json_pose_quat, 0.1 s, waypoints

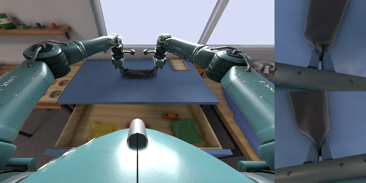R 623 -119 819, 1 9 -100, 100 0 1, 8. L 618 100 821, 0 -8 -100, -100 1 0, 8. Base. Head 0 49. Camera 108 0 1212, 66 0 -75, 0 -100 0
{"right": {"position": [0.623, -0.119, 0.819], "rotation": [0.029, -0.706, -0.707, -0.033], "gripper": 0.008}, "left": {"position": [0.618, 0.100, 0.821], "rotation": [0.028, 0.702, -0.711, 0.028], "gripper": 0.008}, "base": [0.000, 0.000, 0.000], "head": [0.002, 0.851]}

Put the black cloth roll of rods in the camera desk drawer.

{"right": {"position": [0.623, -0.120, 0.829], "rotation": [0.028, -0.706, -0.707, -0.035], "gripper": 0.006}, "left": {"position": [0.618, 0.102, 0.831], "rotation": [0.029, 0.707, -0.706, 0.026], "gripper": 0.005}}
